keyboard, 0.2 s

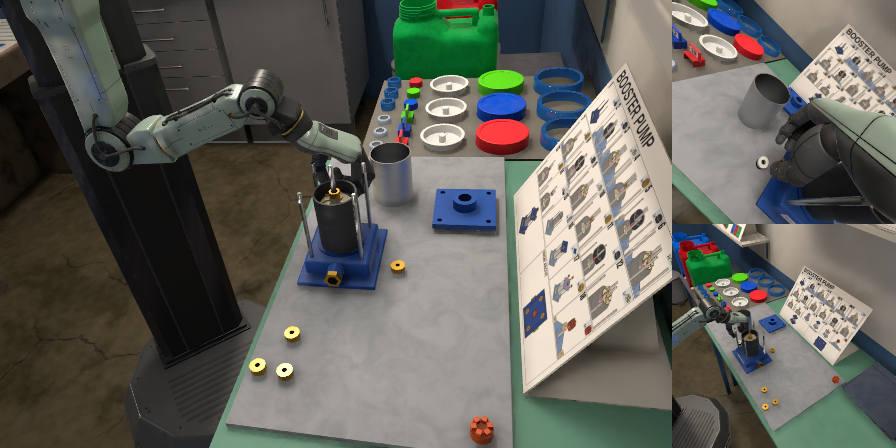R -67 648 950, -1 100 0, 100 1 0, 31, tips 19 31 149, 31 81 150, 9 80 150, -13 48 80. Base. Camera 1548, -8 61 79, 99 13 0

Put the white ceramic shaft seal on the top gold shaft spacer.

> f17 w3 e1
